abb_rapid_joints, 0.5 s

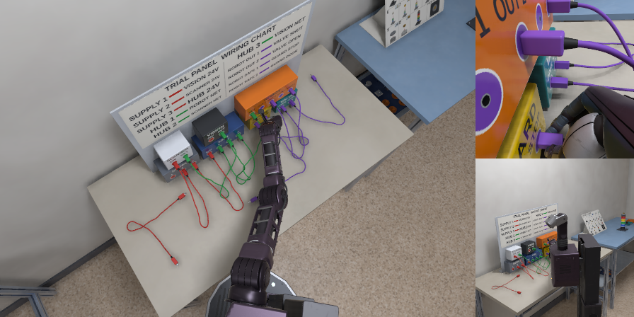R joints -21 57 74 44 16 -56 92, 85 -831 43, 49 -43 -76, -81 -54 -22, 1, tips 5 30 103, 14 49 106, 5 38 53, -9 36 47, -18 35 43. Torso joints 662. Base. Camera 85 -105 1322, 7 -38 -92, -99 -16 -1
MoveAbsJ [-20.8,56.8,73.5,44.4,16.4,-56.1,92.5], vmax, fine, tool0;
g_MoveTo 0.6;
Set_thumb [5.3,29.9,103.3];
Set_index [14.0,48.5,105.8];
Set_middle [5.0,37.6,53.0];
Set_ring [-8.7,36.4,47.1];
Set_little [-18.3,34.7,42.8];
Set_torso [661.7];
Set_base [0.0,0.0,0.0];

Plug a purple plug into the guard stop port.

MoveAbsJ [-22.6,54.4,75.4,49.3,16.5,-58.0,92.6], vmax, fine, tool0;
g_MoveTo 14.0;
Set_thumb [12.8,19.1,104.5];
Set_index [12.5,59.1,105.1];
Set_middle [5.1,36.8,59.9];
Set_ring [-8.7,34.1,54.4];
Set_little [-17.8,33.8,47.4];
Set_base [0.3,-0.3,0.1];
